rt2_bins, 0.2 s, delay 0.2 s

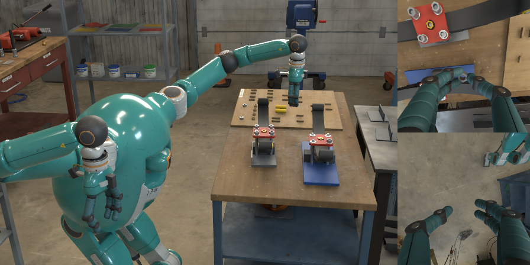R 267 -460 233, 0 0 -100, 0 100 0, 40, tips 0 -29 145, 12 28 146, -12 28 146. L 470 537 206, -1 1 -100, -11 99 1, 6, tips 0 13 145, 12 -8 147, -12 -11 146. Base. Camera 896 -1214 886, -40 82 -41, 91 42 -4

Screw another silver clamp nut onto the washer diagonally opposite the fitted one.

0 128 128 128 128 128 128 173 128 128 128 128 128 128 128 128 128 151 110 117 127 127 192 255 128 128 128 128 128 128 128 128 128 128 128 128
